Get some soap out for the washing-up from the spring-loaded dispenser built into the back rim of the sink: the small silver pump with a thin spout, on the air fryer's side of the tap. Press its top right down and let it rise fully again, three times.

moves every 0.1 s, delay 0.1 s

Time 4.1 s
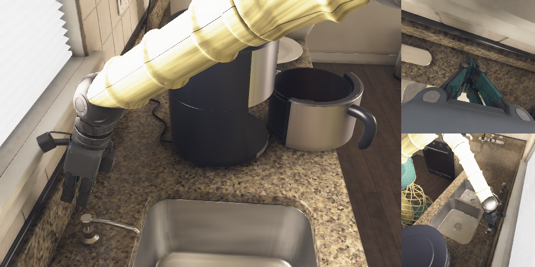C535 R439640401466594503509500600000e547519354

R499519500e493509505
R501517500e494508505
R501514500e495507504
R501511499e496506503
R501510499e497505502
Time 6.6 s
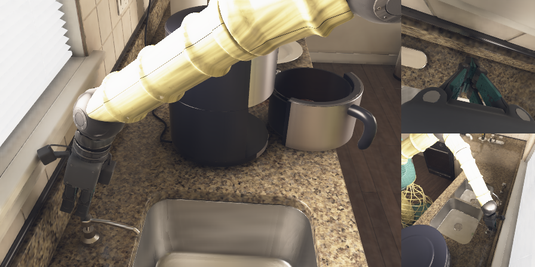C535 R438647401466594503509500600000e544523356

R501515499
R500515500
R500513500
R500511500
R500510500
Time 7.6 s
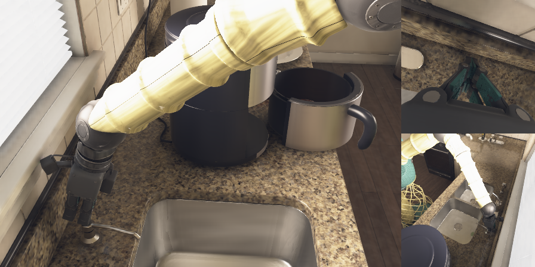C535 R438652401466594503509500600000e542526357

R500497500
R500490500e503496495
R500487500e504495495
R500490500e503495497
R500494500e502497499
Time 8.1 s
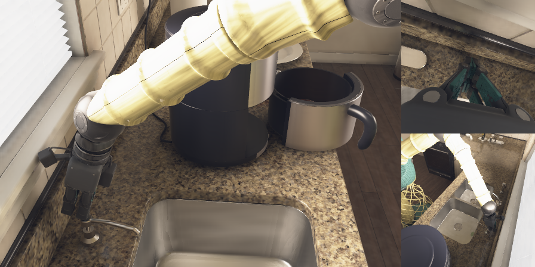C535 R438648401466594503509500600000e544524356

Re501499500
R501501500
R501508499
R501515499
R500515500
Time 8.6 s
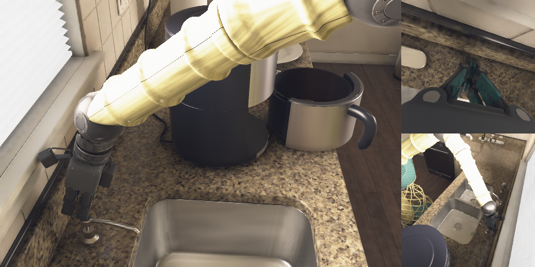C535 R438649401466594503509500600000e544524356

R500513500
R500511500
R500511500
R500510500
R500511500
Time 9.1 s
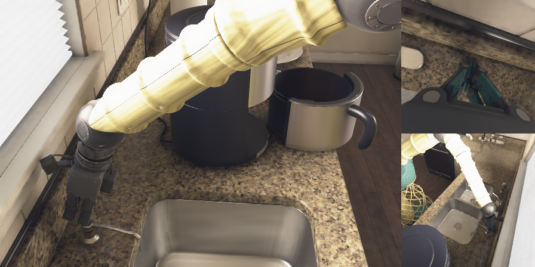C535 R438652401466594503509500600000e542526357

R500512500
R500511500
R500505500
R500498500
R500490500
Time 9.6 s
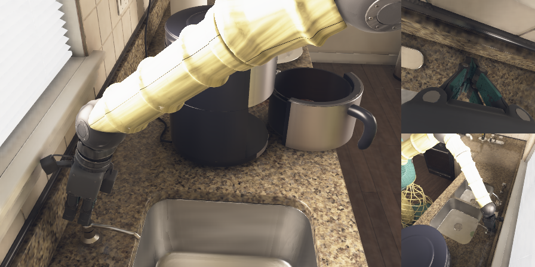C535 R438652401466594503509500600000e543526357

R500487500
R500490500
R500493500
R500495500
hold
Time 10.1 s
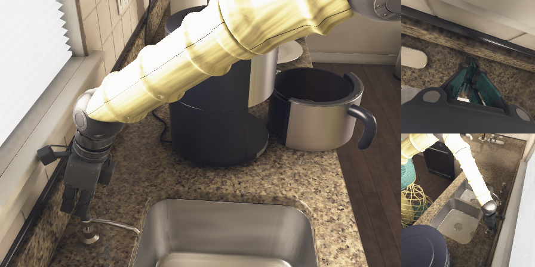C535 R438647401466594503509500600000e545522357

hold
hold
R505491499500500500540
R511480499500500500540e510486492
R519470498500500500540e517477489
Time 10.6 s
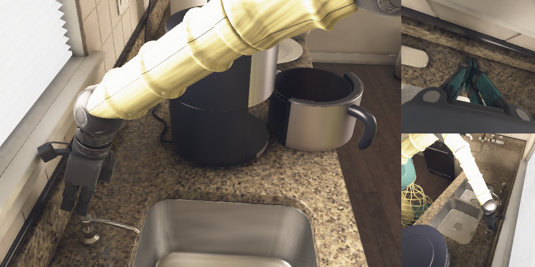C535 R439644401466594503509500600008e545521356

R526464496500500500540e523470491
R532464496501500500540e528467492
R534468497501500499540e529468492
R532474497500500499538e526473493
R528480497e522478494
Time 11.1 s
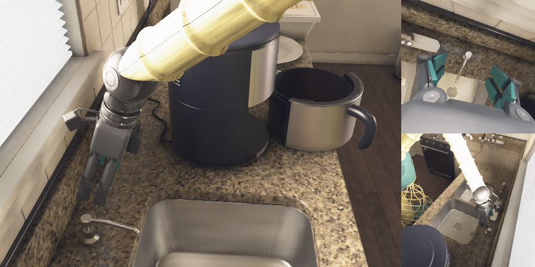C535 R452628400465594503509500600091e558505352

R522487498
R516491498
R508496499
hold
hold
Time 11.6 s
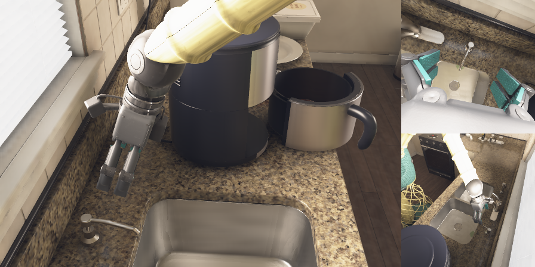C535 R463621399466594503509500600112e567496350

hold
R501499500
hold
hold
hold
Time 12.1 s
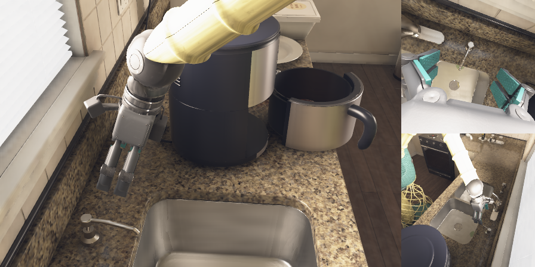C535 R463621399466594503509500600112e567497350

hold
hold
hold
hold
hold
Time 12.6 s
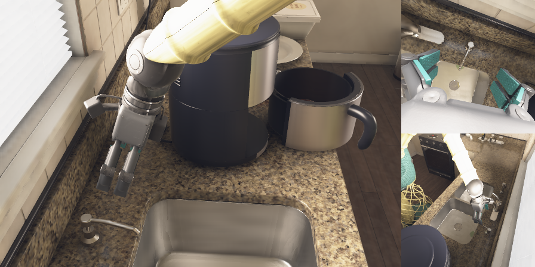C535 R463622399466594503509500600112e567497350

hold
hold
hold
hold
hold
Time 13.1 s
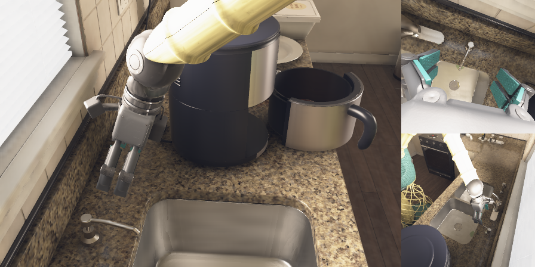C535 R463622399466594503509500600112e567497350

done
